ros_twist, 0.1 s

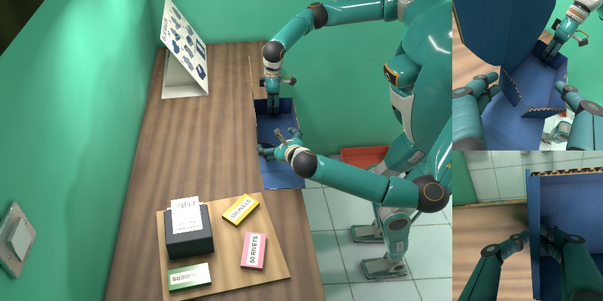R 542 -109 29, 0 -1 -100, 3 100 -1, 3, tips 0 -3 143, 12 17 145, -12 17 145. L 555 134 84, 21 -89 -40, -86 -36 36, 92, tips 0 55 146, 12 -55 147, -12 -54 147. Base. Camera 694 1059 907, 2 -73 -68, -100 3 -6

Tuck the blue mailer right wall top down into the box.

right_twist: {linear: {x: 0.022, y: 0.002, z: -0.003}, angular: {x: 0.00, y: 0.00, z: 0.13}}
right_gripper: {position: 0.000}
right_thumb: {thumb_x: 0.000, thumb_y: 0.000, thumb_z: 0.000}
right_index: {index_x: 0.000, index_y: -0.012, index_z: -0.010}
right_middle: {middle_x: 0.000, middle_y: 0.000, middle_z: 0.000}
left_twist: {linear: {x: -0.108, y: -0.006, z: 0.061}, angular: {x: 0.08, y: 0.05, z: 0.08}}
left_gripper: {position: 0.075}
left_thumb: {thumb_x: 0.000, thumb_y: -0.013, thumb_z: 0.002}
left_index: {index_x: 0.000, index_y: 0.036, index_z: 0.000}
left_middle: {middle_x: 0.000, middle_y: 0.039, middle_z: 0.002}
cmd_vel: {linear: {x: 0.000, y: 0.000}, angular: {z: 0.00}}
